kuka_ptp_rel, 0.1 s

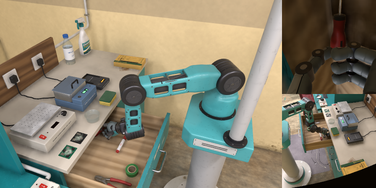R joints -29 88 102 58 -54 -109, 583 110 45, 89 -7 -45, -45 5 -89, 0, tips 0 0 122, 19 10 91, 0 9 91, -19 10 91. Camera 84 858 921, 27 -76 -59, -94 -34 0

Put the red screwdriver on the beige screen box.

PTP_REL {A1 0.15, A2 -0.09, A3 -0.27, A4 -0.49, A5 0.07, A6 -0.64}
